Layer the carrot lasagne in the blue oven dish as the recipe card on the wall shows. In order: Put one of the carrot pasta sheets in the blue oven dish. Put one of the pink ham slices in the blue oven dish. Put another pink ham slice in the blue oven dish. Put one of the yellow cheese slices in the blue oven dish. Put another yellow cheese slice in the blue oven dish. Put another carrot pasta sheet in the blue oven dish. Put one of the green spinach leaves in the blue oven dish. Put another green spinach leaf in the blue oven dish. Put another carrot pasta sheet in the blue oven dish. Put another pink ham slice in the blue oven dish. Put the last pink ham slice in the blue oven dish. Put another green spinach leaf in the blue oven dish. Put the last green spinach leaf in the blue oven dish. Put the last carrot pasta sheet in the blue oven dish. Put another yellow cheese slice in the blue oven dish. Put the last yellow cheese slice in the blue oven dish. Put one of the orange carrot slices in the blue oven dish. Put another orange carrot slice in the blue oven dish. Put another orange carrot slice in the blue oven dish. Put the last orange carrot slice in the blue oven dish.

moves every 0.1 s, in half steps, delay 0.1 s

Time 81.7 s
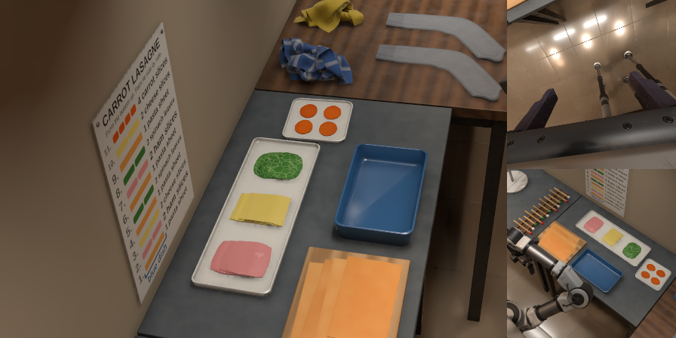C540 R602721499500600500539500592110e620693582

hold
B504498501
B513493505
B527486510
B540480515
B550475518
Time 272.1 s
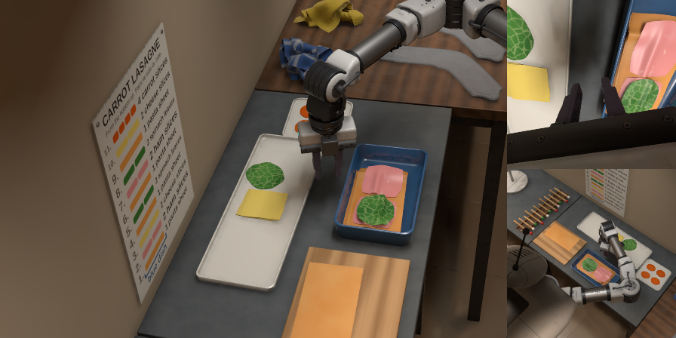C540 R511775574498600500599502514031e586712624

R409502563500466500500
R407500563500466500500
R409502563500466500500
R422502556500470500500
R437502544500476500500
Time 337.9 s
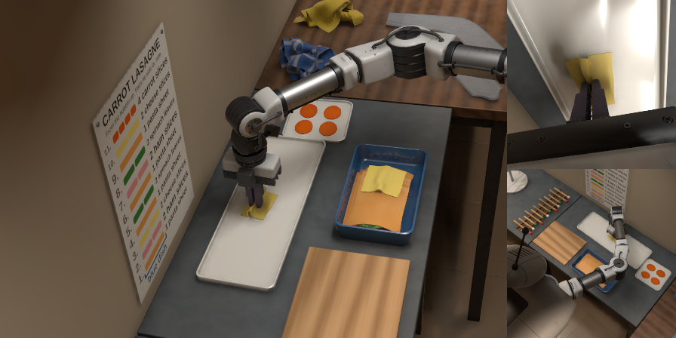C540 R476790570498600500594502465004e560724601

R500498500
hold
hold
hold
R506474497
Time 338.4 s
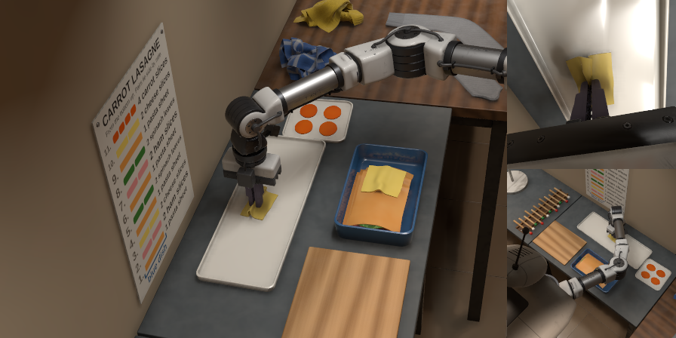C540 R476790570498600501594502465004e560724601

R515446494
R533422490
R551418486498498500500
R574432481e544478549
R594458477500498500500
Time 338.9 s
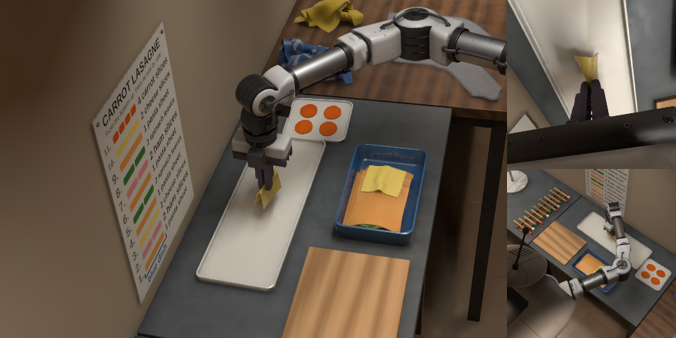C540 R484775567497600501594503466004e564717606

R604480474500496500500
R608494475500496498500
R610500475
R610502473500498498500
R610502473500496498500
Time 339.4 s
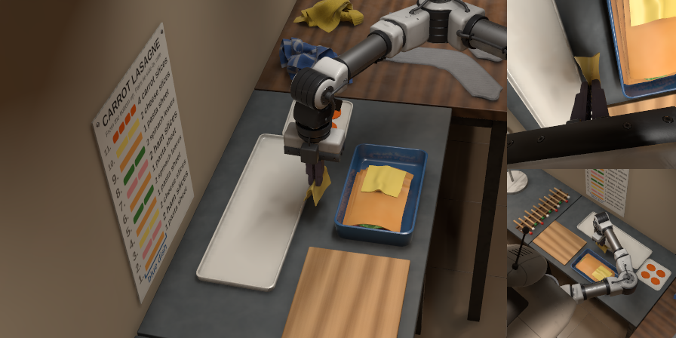C540 R512771560497600501595503468004e578716619

R610502473e546510529
R604508474500496500500
R594514475
R574514481
R551512486498498498500
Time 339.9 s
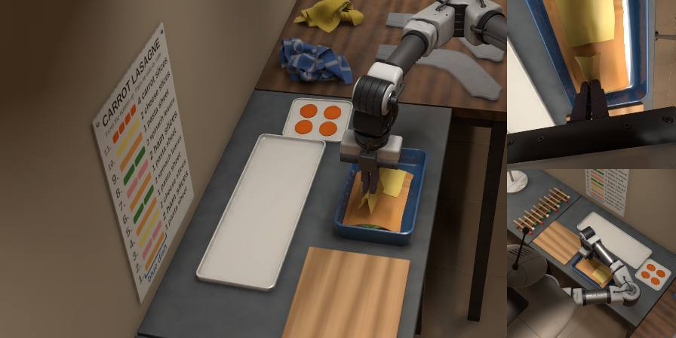C540 R538773553497600501595503470004e589717626

R527508493
hold
hold
hold
hold
hold
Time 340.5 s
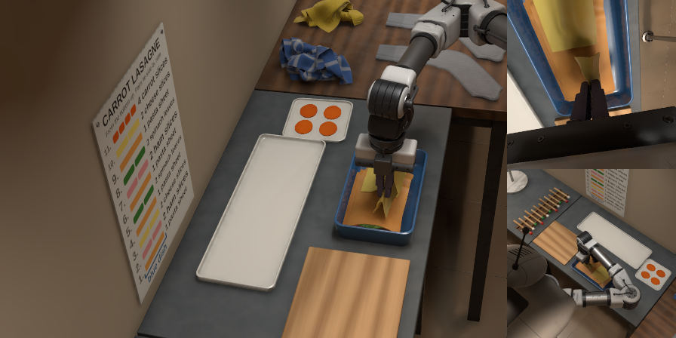C540 R543774552498600500596502471004e592719627

R498510500
R492522503
R479524507
R465518510
R461516511
R467518508
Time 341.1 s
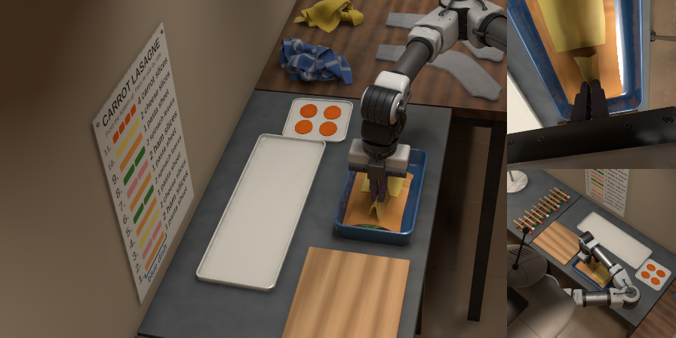C540 R539778553498600500596502471004e591720626

R486522504
R506522499e504518500
R518520496
R519518494
R510520497
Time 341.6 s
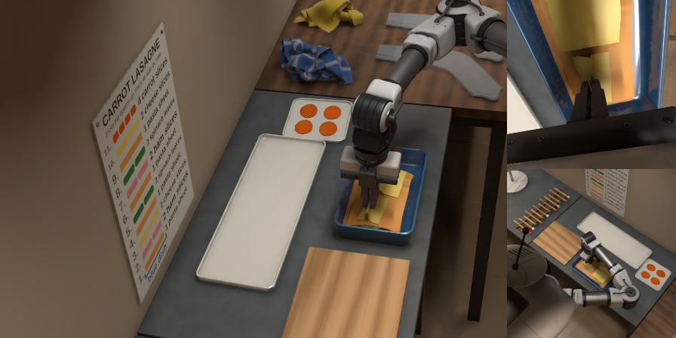C540 R536783554498600500596502471004e590723626

R502524500502500500538
R498518500
hold
hold
hold
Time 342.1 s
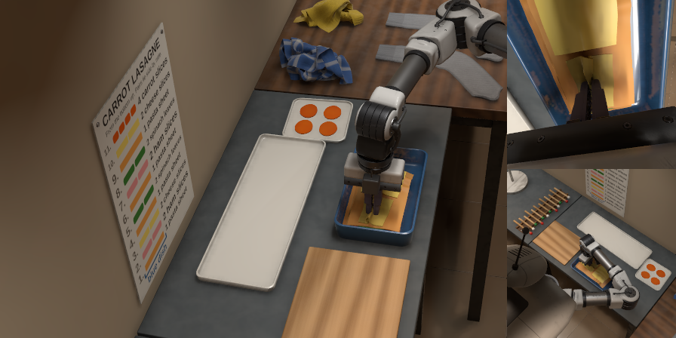C540 R537787553498600501596503471011e590725625

hold
hold
hold
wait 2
R502478502500496498500
R500452504500490498490
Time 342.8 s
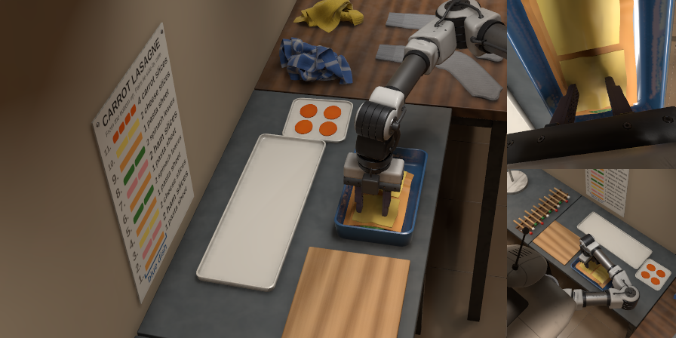C540 R537787554498600501596503471041e590725625

R494440521500478500490
R490450537498468500485
R487470556498462500500
R484488566500462498500e541494519
R482498573500460498500
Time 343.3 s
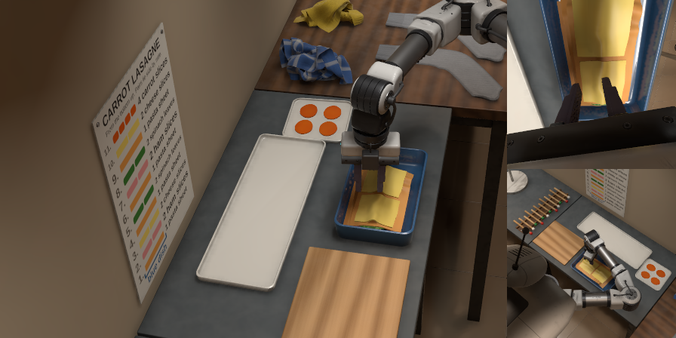C540 R536776560498600500600502492032e595718628

R482502573500460500500
R484500572500460500500
R484500572500460500500
R482500573500460498500
R482502571500460498500
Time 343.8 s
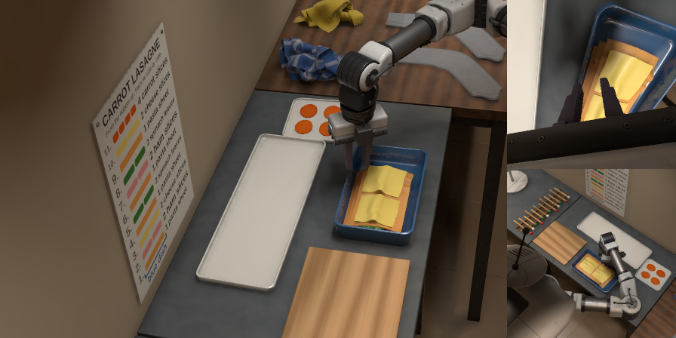C540 R531775579498600499596502527027e605717632

R484502570500460500500
R484502570500460500500e521504506
R484500572500460500500
R482500573498460500500
R482500573500460500500
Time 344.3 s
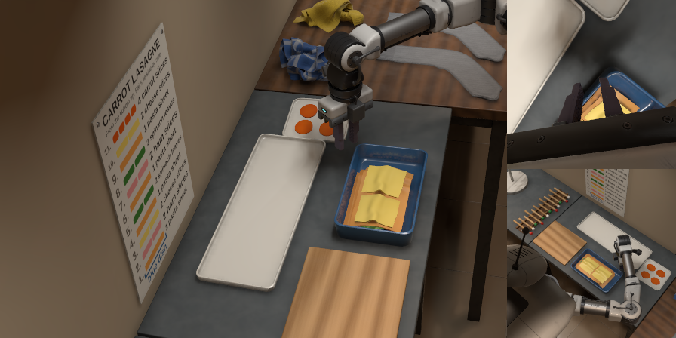C540 R527776598498600499581502559027e610716633

R482500571500462500500
R484502570500462498500
R484502570500460498500
R482502571500460500500
R482500571498460500500
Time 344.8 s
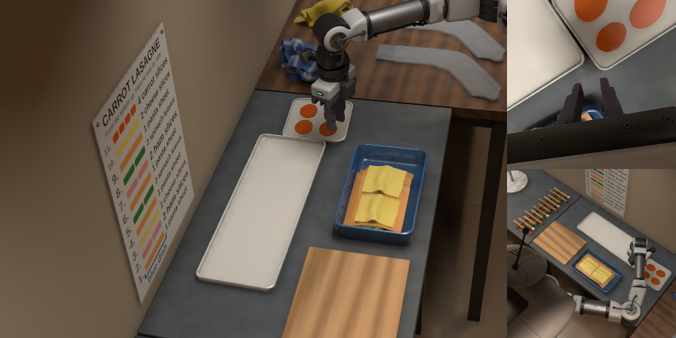C540 R522776618499600498553502585027e610715634

R484500566498462500500
R487500558500466500500
R492500535500478500500
R498500514
hold
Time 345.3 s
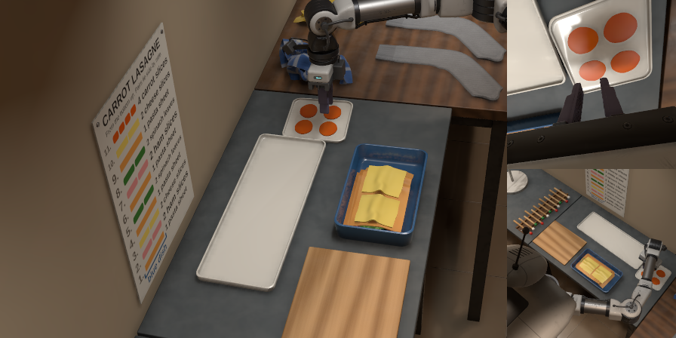C540 R519776632500600497529503596027e608715633

hold
hold
hold
R500526498502498500500
R501552494502496500500
R501568494500496500500e504540498
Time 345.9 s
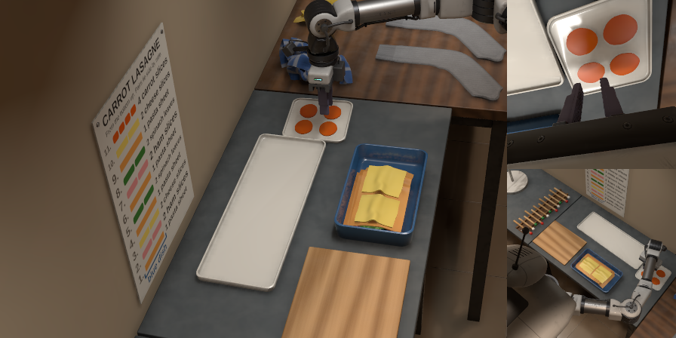C540 R519779632500600498528502596027e608715633

R502564498500496500500
R502554500
R502536498
R500518500
hold
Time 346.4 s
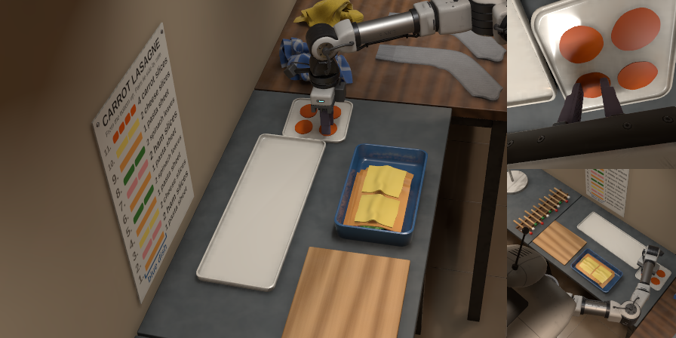C540 R520790631500600498526502597027e608723632

hold
R500512500
R500510500
R500508500
R500508500498500500490
R500508500498500500490
R500508500498500500490
hold
R500508498498500500491
